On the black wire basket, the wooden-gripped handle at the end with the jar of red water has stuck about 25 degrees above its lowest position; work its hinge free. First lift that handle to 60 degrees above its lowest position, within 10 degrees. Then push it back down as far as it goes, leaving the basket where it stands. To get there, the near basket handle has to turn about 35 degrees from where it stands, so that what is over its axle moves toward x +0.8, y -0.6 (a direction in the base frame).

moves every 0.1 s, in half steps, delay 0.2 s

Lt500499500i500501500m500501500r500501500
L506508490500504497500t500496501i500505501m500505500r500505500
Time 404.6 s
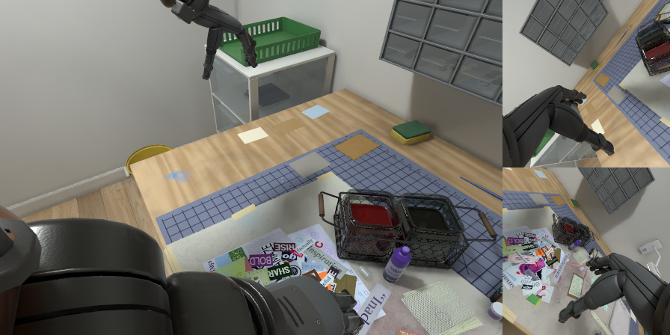C543 R508574274500600500586500551081t513490603i518589604m503590605r489590602e457461238 L490557384499600500414500449080t513510603i518411604m503411605r489410602e413465343

L517520478502510491500i500507501
L527536463503518487500t500493501i500506501m500505500r500505500
L538548451503524481500i500504500m500505500r500505500
L542554446503528479500t500493501i500502500m500502500
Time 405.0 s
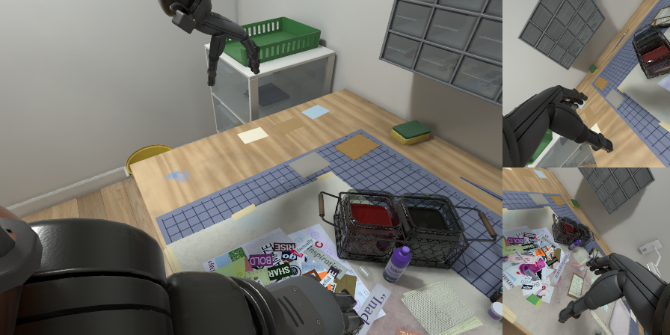C543 R509574274500600500586500551081t513490603i518589604m503590605r489590602e457461238 L494562378507600501410507457075t513505605i518418606m503416605r490416602e414467345

L542554446506528478500t500483501i500509501m500505500
L540554445506528478500t500494500i500503500m500502500
L541554443503528479500t500504499i500498500m500501500
L543552445503526479500t500509499i500495499
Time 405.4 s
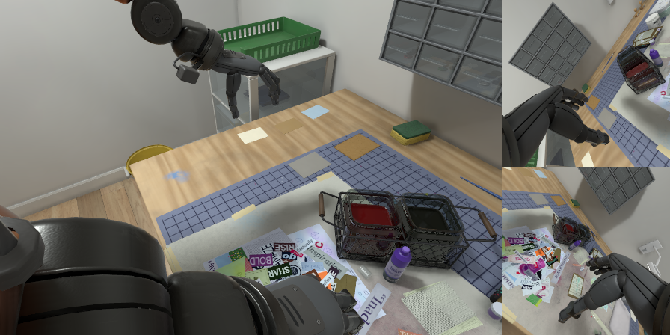C543 R509574274500600500586500551081t513490603i518589604m503590605r489590602e457461238 L503573368521598502405521475058t513493606i518424606m503420605r490419602e420475351

L543554445503526479500
L543554445504528480500
L542554446504528480500
L536548452503524481500
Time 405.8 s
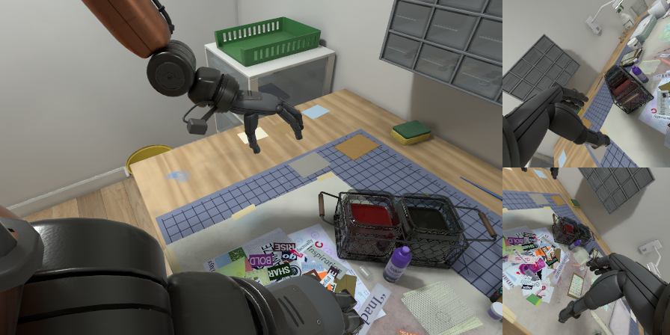C543 R509574274500600500586500551081t513490603i518589604m503590605r489590602e457461238 L513584355536593499407536495069t513501605i518420605m503420605r490419602e429488356

L528538461503520484500
L518524476502512489500
L509514487500506494500
L504506495500504497500
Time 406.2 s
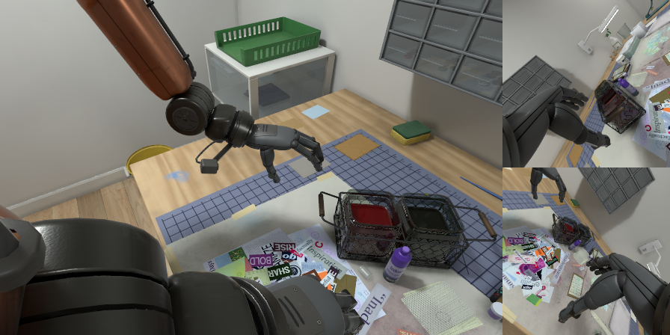C543 R509574274500600500586500551081t513490603i518589604m503590605r489590602e457461238 L520593347546589495412546509069t513501605i518419605m503419605r490419602e435500357

hold
hold
hold
hold
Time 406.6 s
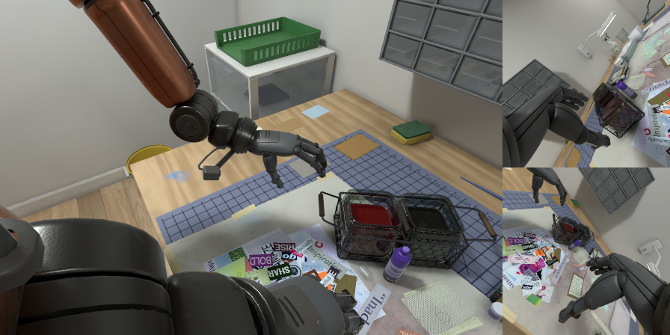C543 R509574274500600500586500551081t513490603i518589604m503590605r489590602e457461238 L520594346547588494412547511069t513501605i518419605m503419605r490419602e435501358

L511516494t500493500i500508500m500507500r500507500
L522534487t500489500i500513500m500512500r500512500
L530548481t500489500i500513500m500512500r500512500
L534552482t500489500i500511500m500512500r500512500e528554474
L532550485t500491500i500505500m500505500r500505500e524556478
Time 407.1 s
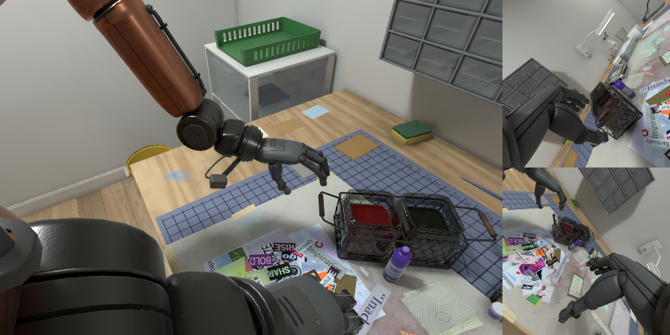C543 R509574274500600500586500551081t513490603i518589604m503590605r489590602e457461238 L525600344547588494412547511050t513493605i518431605m504429605r490429602e439508356

L526544488t500497500i500504500m500505500r500505500e517550483
L522534493t500497500e511542491
L520524496i500502500e508532491
L523506498t501489498i500507499m500504499e505518491
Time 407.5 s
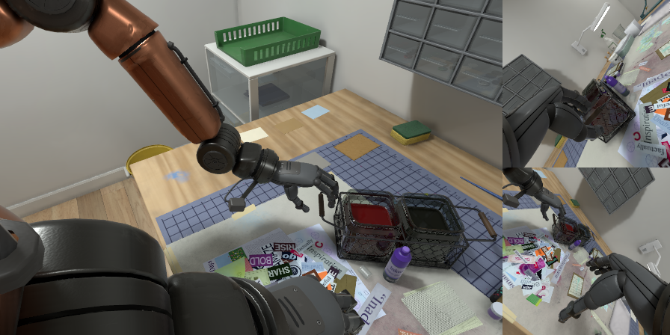C543 R509574274500600500586500551081t513490603i518589604m503590605r489590602e457461238 L531610342546588494412547511036t513486605i518437605m504437605r490436602e443519352

L527490497t500496499i500502500m500502500e506510490
L525478495t500501500i500499500m500499500e501498496
L522474496
L520476499m500499500
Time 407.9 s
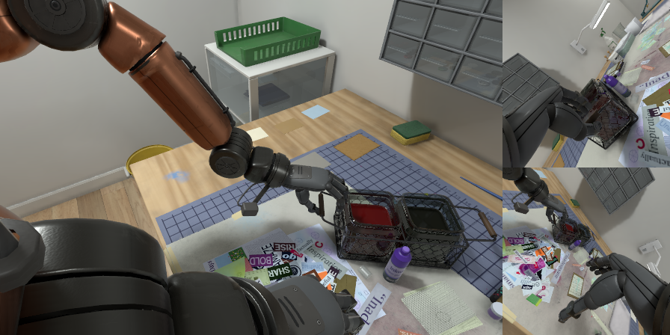C543 R509574274500600500586500551081t513490603i518589604m503590605r489590602e457461238 L536609341547588494412547511029t513481604i518440605m504439605r490437602e444521350

L521480497
L515486498
L511492499
L506496500
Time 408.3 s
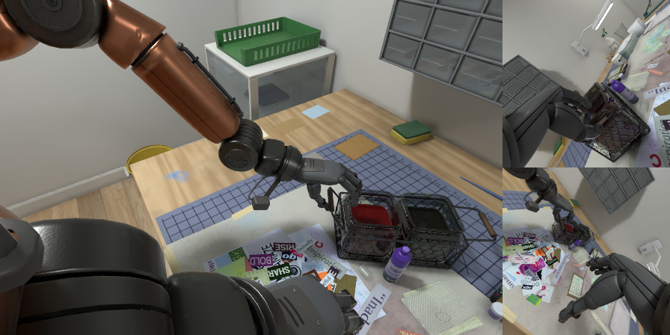C543 R509574274500600500586500551081t513490603i518589604m503590605r489590602e457461238 L540605340547588494412547511034t513484605i518438605m504437605r490437602e444521349

hold
hold
L486502501500498500500
L472506505
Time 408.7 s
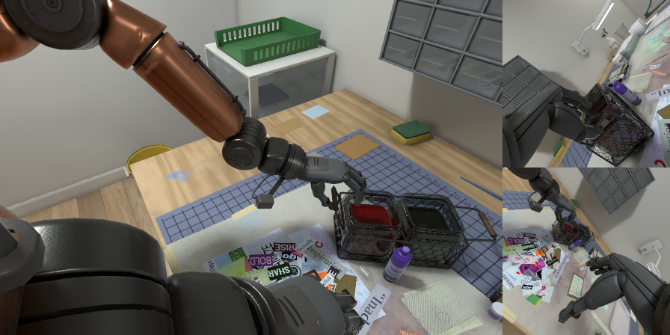C543 R509574274500600500586500551081t513490603i518589604m503590605r489590602e457461238 L541604340547588494412547511034t513484605i518438605m504438605r490437602e444521349

L464508505
L461510506
L462512504
L465514504
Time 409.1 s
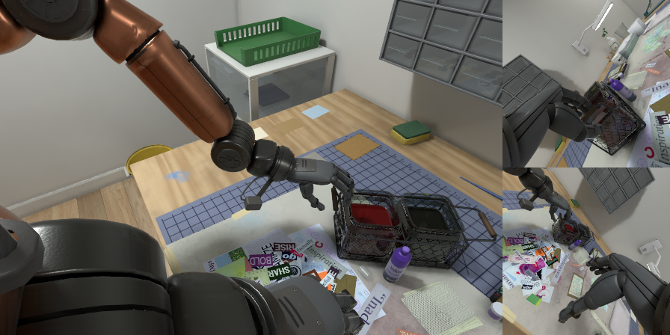C543 R509574274500600500586500551081t513490603i518589604m503590605r489590602e457461238 L534606341547588495412547510034t513484605i518438605m504438605r490437602e443518351

L468518504
L470522503
L479526503
L486526501
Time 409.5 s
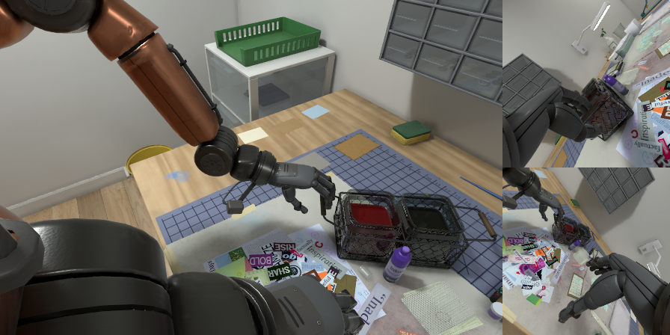C543 R509574274500600500586500551081t513490603i518589604m503590605r489590602e457461238 L527610342547588495412547510034t513484605i518438605m504438605r490437602e442517353

L492520501
L496514502
L500508500
hold
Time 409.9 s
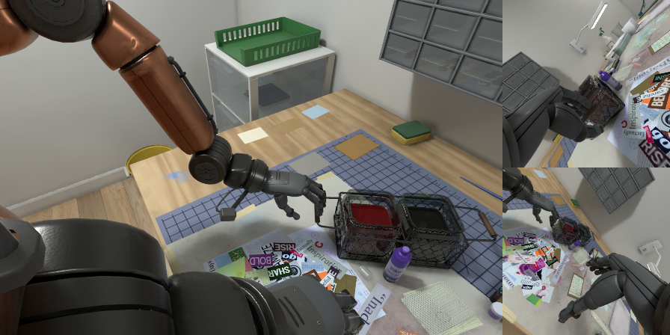C543 R509574274500600500586500551081t513490603i518589604m503590605r489590602e457461238 L525614342547588495412547510034t513484605i518437605m504437605r490437602e442520353

hold
L492478501t500506500i500494500m500494500r500494500
L482450503t500518500i500479500m500482501r500484500
L473422503t500525499i500475499m500472499r500479501
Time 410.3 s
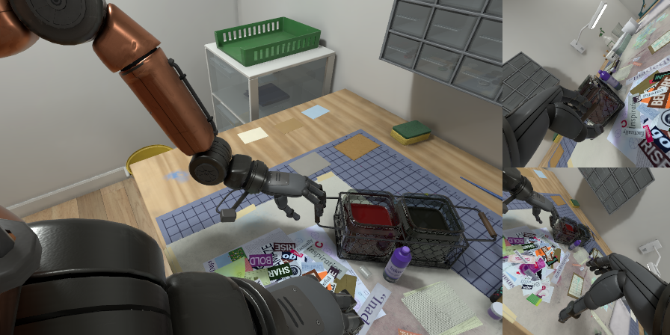C543 R509574274500600500586500551081t513490603i518589604m503590605r489590602e457461238 L524613342547588495412547510036t513485605i518436605m504436605r490436602e442519354

L465410504t500521498i500482499m500478499r500482500
L459408504t500512498i500492499m500489499
L459416504i500497499r500493499
L470440503
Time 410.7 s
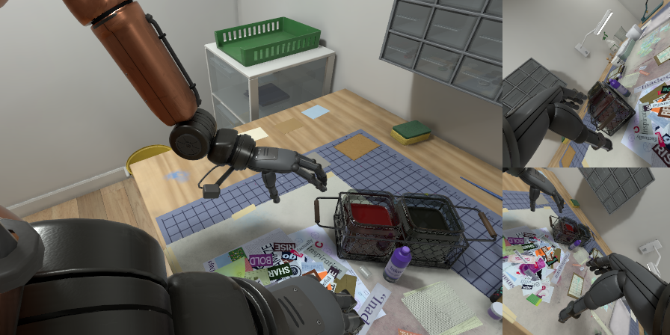C543 R509574274500600500586500551081t513490603i518589604m503590605r489590602e457461238 L517595343547588495412547510080t513509604i518412605m503410605r489414603e436501355

L482464503
L492486501
L497496500i500497499
hold
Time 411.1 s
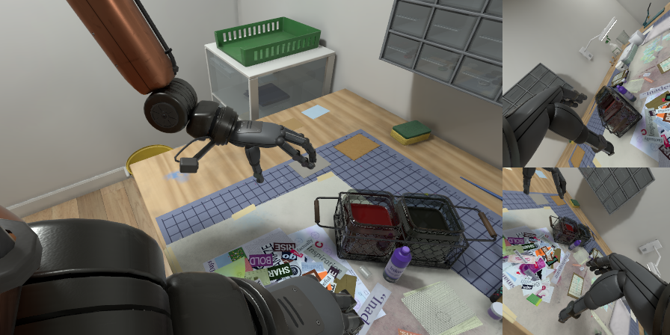C543 R509574274500600500586500551081t513490603i518589604m503590605r489590602e457461238 L513586344547588495412547510080t513511603i518414605m503410605r489410602e431492356

hold
hold
hold
hold
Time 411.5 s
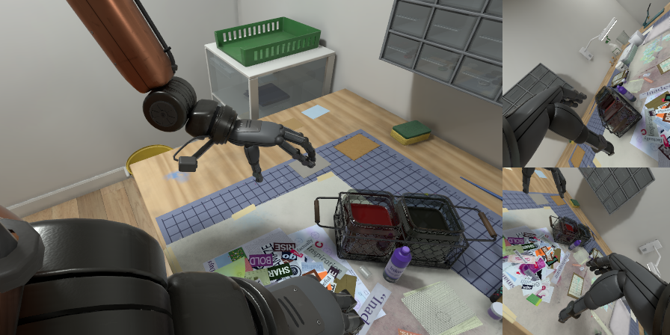C543 R509574274500600500586500551081t513490603i518589604m503590605r489590602e457461238 L513586344547588495412547510080t513511603i518412605m503410605r489410602e431492356

hold
hold
hold
hold
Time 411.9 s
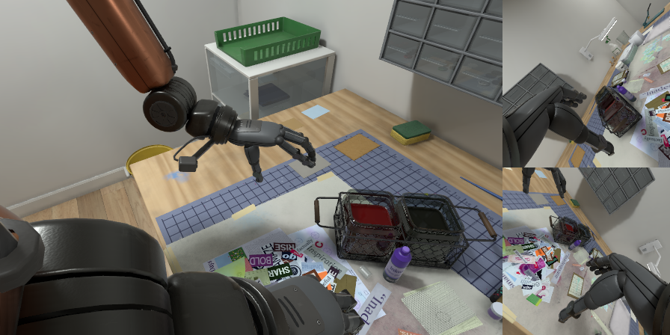C543 R509574274500600500586500551081t513490603i518589604m503590605r489590602e457461238 L513586344547588495412547510080t513511603i518412605m503410605r489410602e431492356

hold
hold
hold
hold
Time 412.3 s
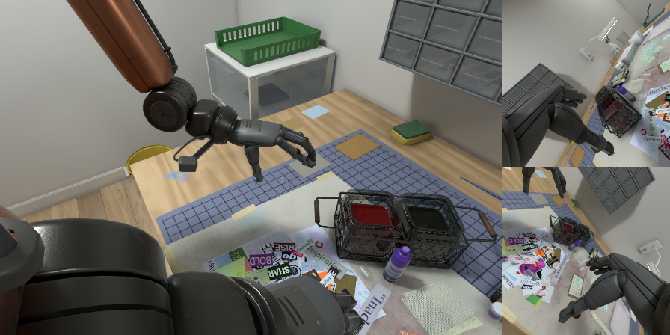C543 R509574274500600500586500551081t513490603i518589604m503590605r489590602e457461238 L513586344547588495412547510080t513511603i518412605m503410605r489410602e431492356

done
